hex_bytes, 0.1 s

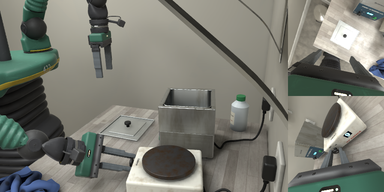R -63 423 597, 83 46 31, -13 71 -70, 25. L -165 236 937, 0 100 0, -17 0 -99, 110. Camera 459, -2 35 94, 100 5 0

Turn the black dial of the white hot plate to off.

7FF7FF7FD76980774AFE9800800800800800800000
